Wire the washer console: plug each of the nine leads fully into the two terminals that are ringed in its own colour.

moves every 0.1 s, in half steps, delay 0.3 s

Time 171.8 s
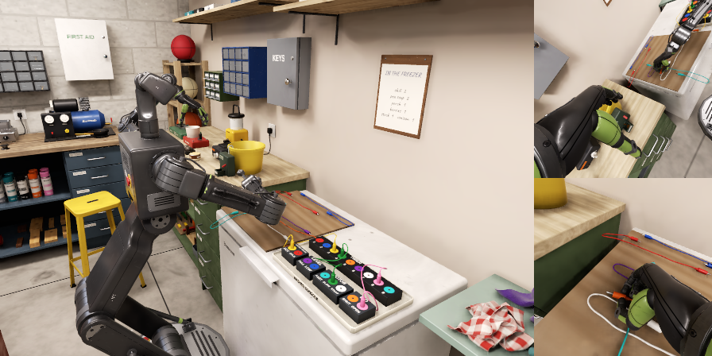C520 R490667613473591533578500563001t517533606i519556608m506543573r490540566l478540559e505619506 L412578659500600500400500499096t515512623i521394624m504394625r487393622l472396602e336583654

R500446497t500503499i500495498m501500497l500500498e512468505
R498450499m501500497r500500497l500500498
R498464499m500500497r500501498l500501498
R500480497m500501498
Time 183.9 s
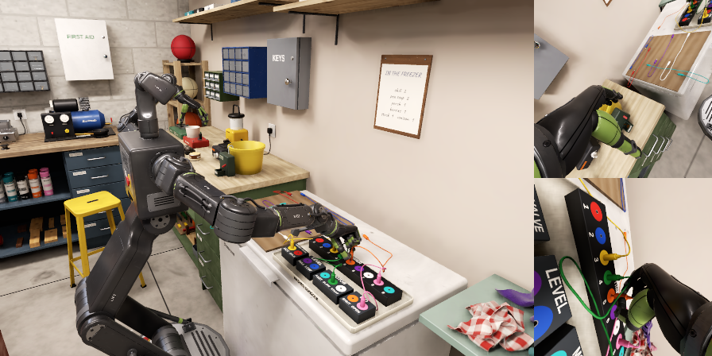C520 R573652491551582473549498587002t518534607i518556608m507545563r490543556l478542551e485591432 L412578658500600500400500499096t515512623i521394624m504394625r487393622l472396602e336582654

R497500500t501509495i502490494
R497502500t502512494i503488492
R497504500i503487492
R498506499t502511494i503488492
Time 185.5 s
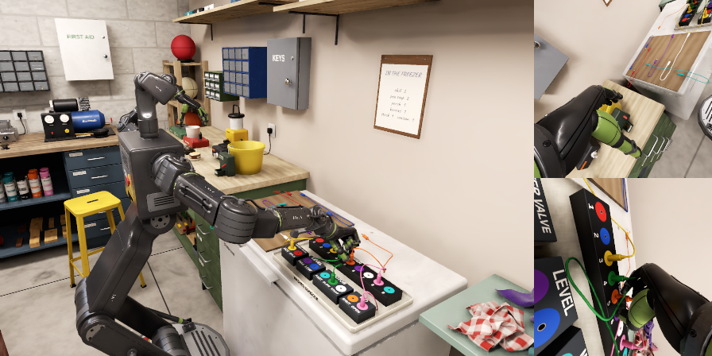C520 R572654491551582473549498587002t517534607i518556609m507545563r490543556l478542551e485592432 L412578658500600500400500499096t515512623i521394624m504394625r487393622l472396602e336582654

Rt500495501i499505500
Rt500499500i499506499m500499504r500498502l500499501
Ri500503499m500499506r500499504l500500503
Rt501502499m500500506r500497505l500499504
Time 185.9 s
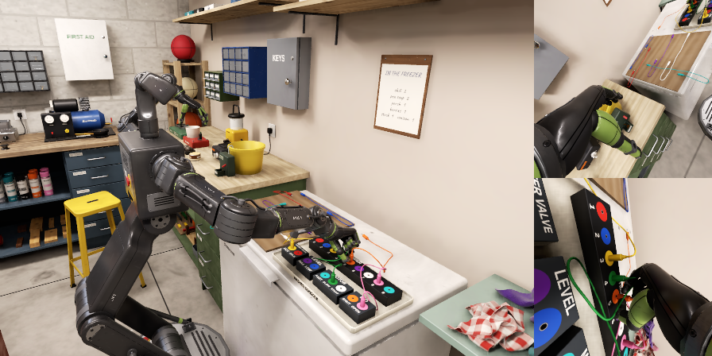C520 R572655491550582473549499587006t517531607i518558609m507545563r490543556l478542551e485592432 L412578658500600500400500499096t515512623i521394624m504394625r487393622l472396602e336582654

R501494498502500504500m500500506r500499506l501497504
R504488495507498517500m500499505l501498505
R508480494512498526500m500499504r500501503
R511472494515498529500r500500502l500500502
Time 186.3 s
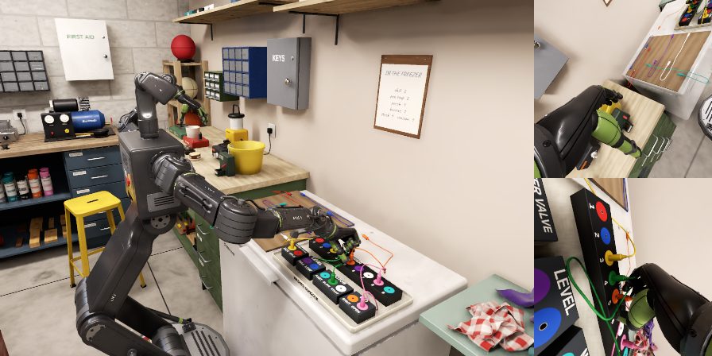C520 R572655491550582473549499587007t517531607i518562608m507545569r490540561l478541555e485592432 L412577658500600500400500499096t515512623i521394624m504394625r487393622l472396602e336582654

R511472496513496525500m499500502r500500502l500500501
R504482498l500500501
hold
hold
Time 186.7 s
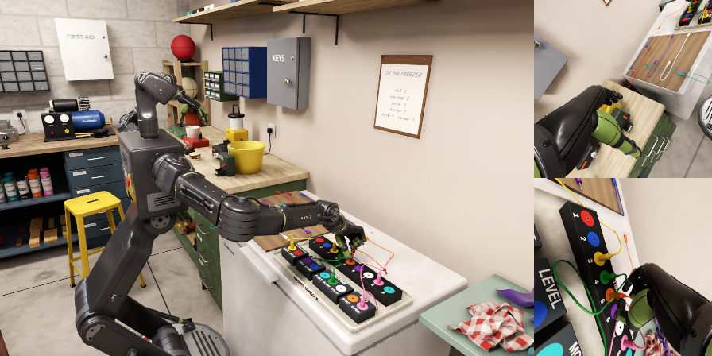C520 R573651490535592481548500588006t518532606i518562608m507543573r490540565l479539559e487591433 L412578658500600500400500499096t515512623i521394624m504394625r487393622l472396602e336582654

hold
Rt500505500i500494500
R497502503
R496504505i501494500
R496502502i501494499
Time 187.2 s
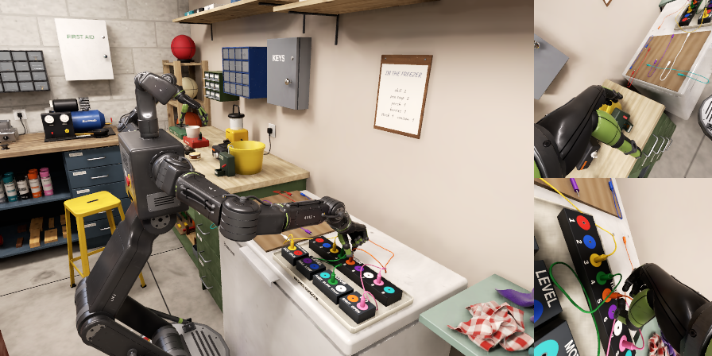C520 R573650490532593483547500588006t518532606i518562608m506543574r490540566l479539559e488591434 L412577658500600500400500499096t515512623i521394624m504394625r487393622l472396602e336582654

Rt500496500i501494499
R498500499i500495499
R500506500t500500499i500498499
R500514500t500505498i500498498m500500498r500500499l500500499
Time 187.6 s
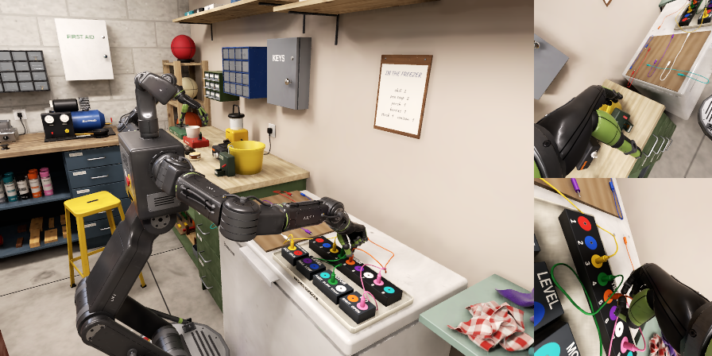C520 R573650491532593483547500588000t517536607i519555608m506543574r490540566l479539559e488591434 L412577658500600500400500499096t515512623i521394624m504394625r487393622l472396602e336582654

R498522499r500500498l500500498
R497530497t501504499m500500497r500500497
R498536496l501500498
R501540496m500500498
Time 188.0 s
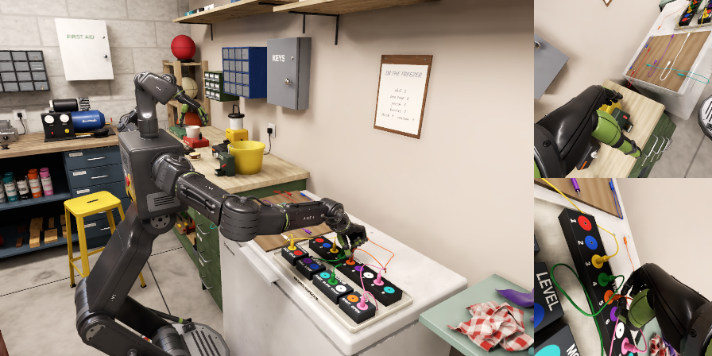C520 R573651491532593484547499588000t517535605i519553607m506543573r490541565l478539559e488591434 L412578658500600500400500499096t515512623i521394624m504394625r487393622l472396602e336582654

R504540495499500504500
R502544494498500509500
R501546496495500509500
R500548494494498510500
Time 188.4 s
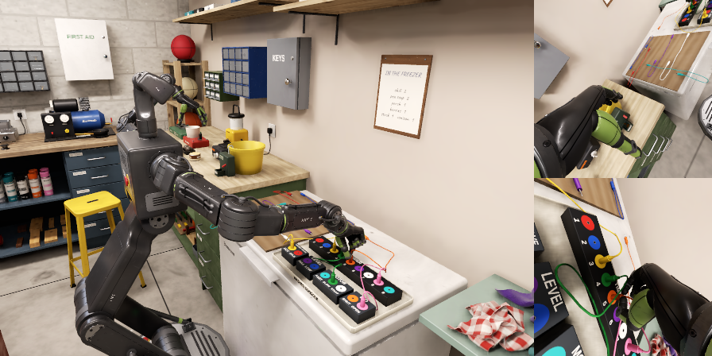C520 R572652491533593484547498588000t516535604i519554606m506544571r490540563l479539557e488592434 L410577658500600500400500499096t515512623i521394624m504394625r487393622l472396602e336582654

R500548494495498512500
hold
hold
R501524496i501494501m500500499r500501499l500501499
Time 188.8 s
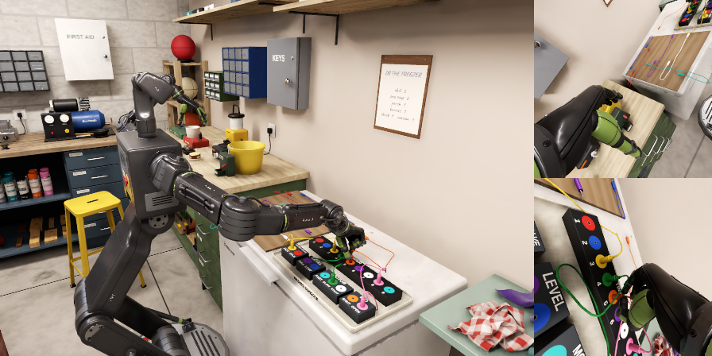C520 R572653491530594484547501588000t516536604i519555605m506544570r490540563l479539557e489592435 L411578658500600500400500499096t515512623i521394624m504394625r487393622l472396602e337582654

R501502496t502501501i500497501m501500500r499500500l500501500
R501490496t502497502i499504502m500500502r500500502l500500502
R498480496t501494501i498511501m500499503r500499503l500499503
R483466507t500493502i498512501m500500503r500500502
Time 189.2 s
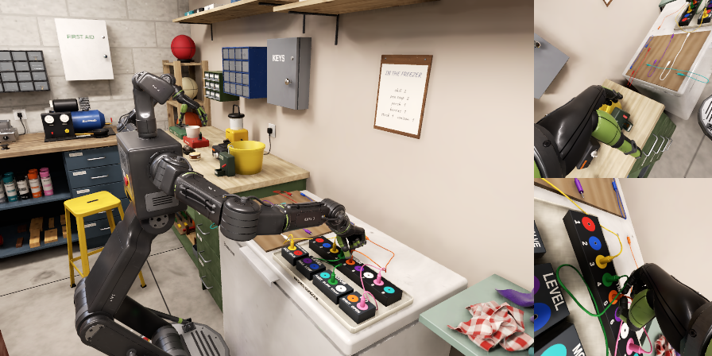C520 R572653491528595483546502589000t516535605i519554606m506544570r490541562l479540556e489593436 L411578658500600500400500499096t515512623i521394624m504394625r487393622l472396602e337582654

R469454518500502500500t500495500i499507500m500500502r500500502
R466434524505510507500t500498500l500500501
R469420524509518513500
R478428516511520518500
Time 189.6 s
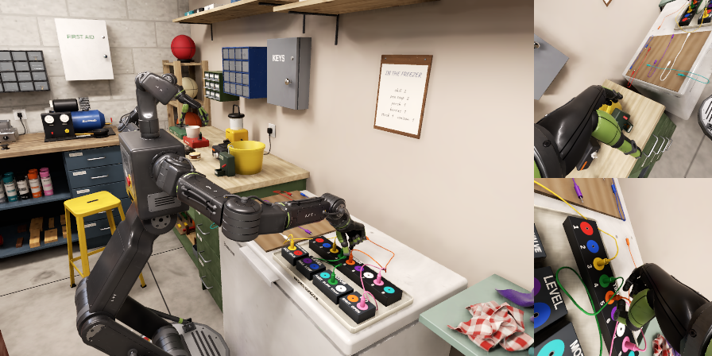C520 R570648492527595482547504588010t517529607i518565608m506543573r490540565l479539559e488591434 L412577658500600500400500499096t515512623i521394624m504394625r487393622l472396602e336582654

R489446506511520518500
R497464503509516513500
R499476502506510508500
R498488499505504504500
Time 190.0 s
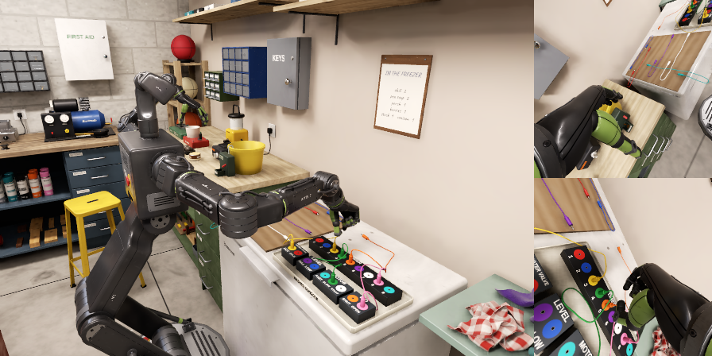C520 R564633496515598486557503582011t517528606i517565607m506543574r490540566l479539560e487589433 L412577658500600500400500499096t515512623i521394624m504394625r487393622l472396602e336582654

R498496499
hold
hold
hold
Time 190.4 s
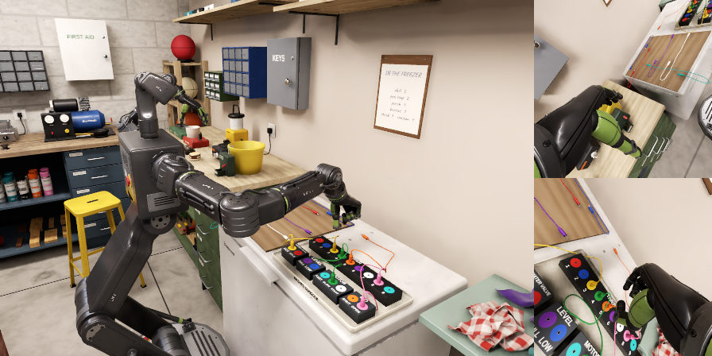C520 R564629496509599490562503578011t517528606i517565607m506543574r490540566l479539560e488588434 L412577658500600500400500499096t515512623i521394624m504394625r487393622l472396602e336582654

hold
R500500500
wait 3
B500496500
B500486501
B501473501
B501461501
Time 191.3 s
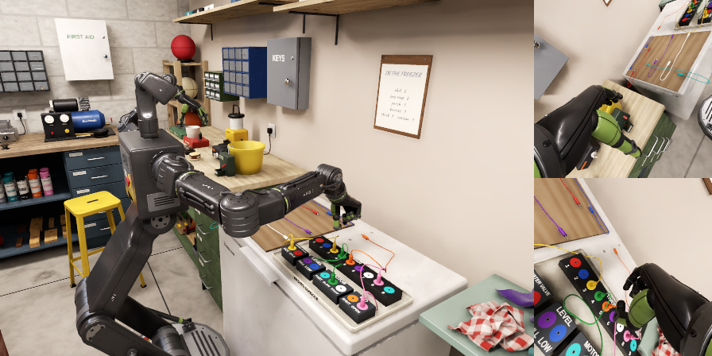C520 R564629496509599490562503578011t517528606i517565607m506543574r490540566l479539560e488588434 L412577658500600500400500499096t515512623i521394624m504394625r487393622l472396602e336582654

B501452501
B502448502
B502449502
B501455502
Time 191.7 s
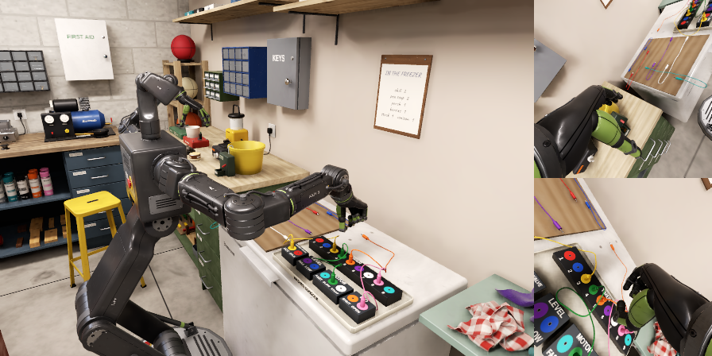C520 R569629489509599489562503579011t517528606i517565607m506543574r490540566l479539560e494588425 L416578650500600499400500498096t515512623i521394624m504394625r487393622l472396602e342582645

B501464501
B501477500
B500491500
hold
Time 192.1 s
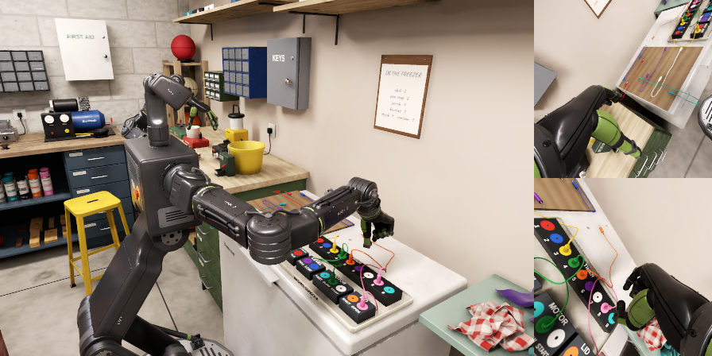C520 R582630469509599490561503579011t517528606i517565607m506543574r490540566l479539560e506588407 L429577630499600500400499498096t515512623i521394624m504394625r487393622l472396602e352582626

hold
hold
hold
hold
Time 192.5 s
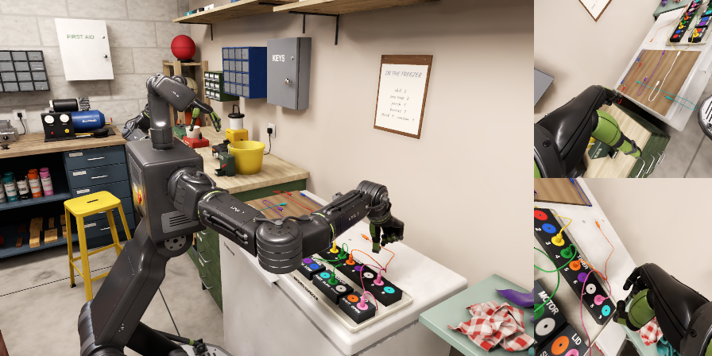C520 R585629465509599490561503579011t517528606i517565607m506543574r490540566l479539560e510588402 L432577626500600500400500498096t515512623i521394624m504394625r487393622l472396602e355582620

hold
hold
hold
hold
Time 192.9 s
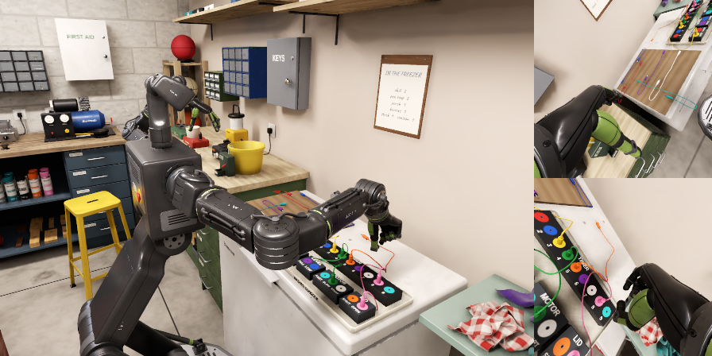C520 R584629466509599490561503579011t517528606i517565607m506543574r490540566l479539560e509588402 L431578626500600500400500498096t515512623i521394624m504394625r487393622l472396602e355582621

R504498522503504503500
R512500547508510507500
R517504573511514512500
R521504589512516513500
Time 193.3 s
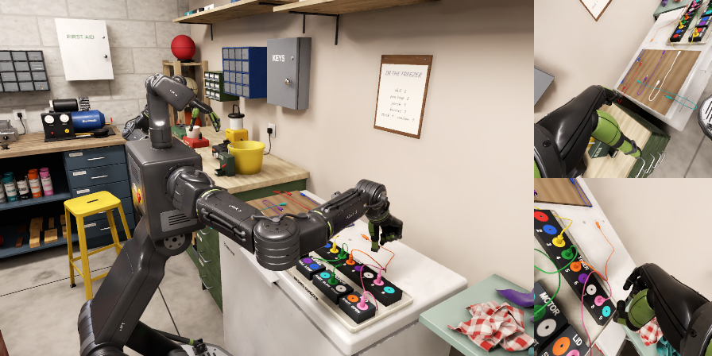C520 R584629465509599490561503579011t517528606i517565607m506543574r490540566l479539560e509588402 L431578626500600500400500498096t515512623i521394624m504394625r487393622l472396602e355582621

R523504596514518512500
R523504596515518513500
R522510593516518512500
R519520591516520512500
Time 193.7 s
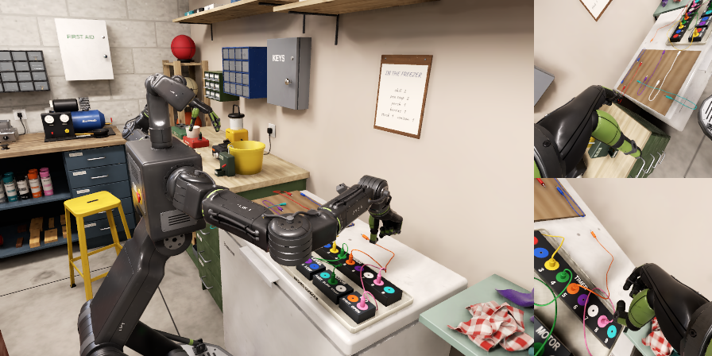C520 R588630480500600496568502573011t517528606i517565607m506543574r490540566l479539560e518591412 L431577626500600500400500498096t515512623i521394624m504394625r487393622l472396602e355582621

R519534585516520512500
R517546581518518510500e521522561
R517552578519518509500e515522556
R516554577518518507500
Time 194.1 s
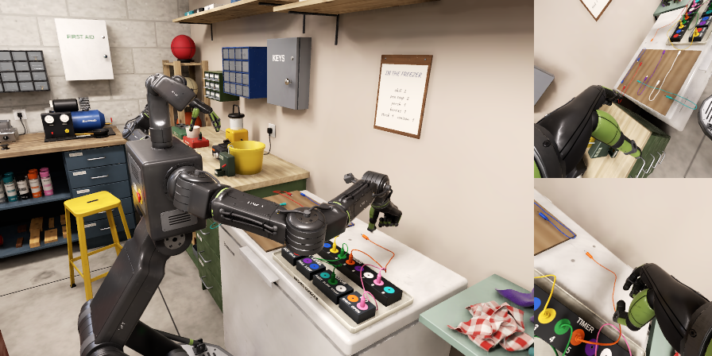C520 R592633502491599509578502563011t517528606i517565607m506543574r490540566l479539560e526595427 L431578626500600500400500498096t515512623i521394624m504394625r487393622l472396602e355582621

R516556577518518507500
R517556575518518507500
R515558574516516506500
R515558571515514505500
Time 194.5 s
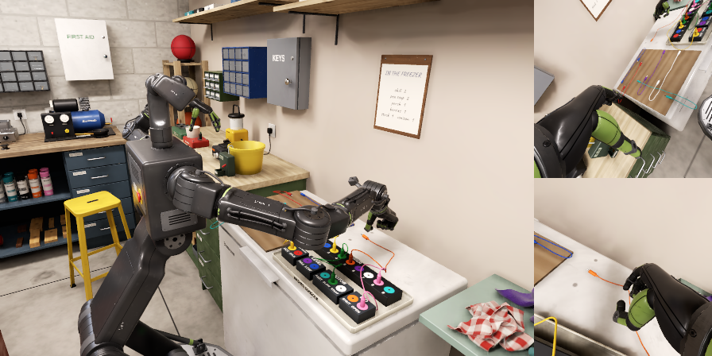C520 R596644520485596523586501552011t517528606i517565607m506543574r490540566l479539560e530600440 L431578626500600500400500498096t515512623i521394624m504394625r487393622l472396602e355582621

R513552559509508502500
R509542545503504500500
R505528528501502498500
R503516515
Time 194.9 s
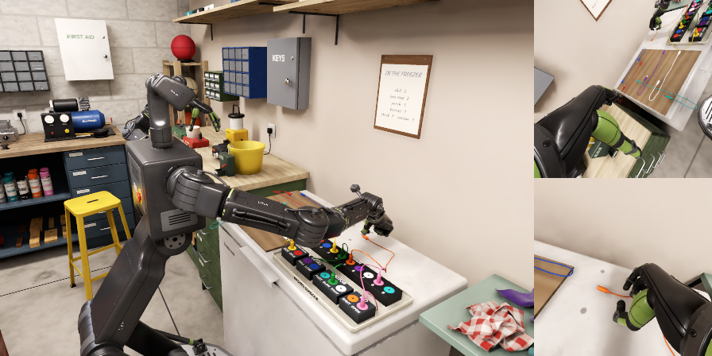C520 R600657538483591537591501541011t517528606i517565607m506543574r490540566l479539560e531608457 L431578626500600500400500498096t515512623i521394624m504394625r487393622l472396602e355582621

hold
hold
hold
hold
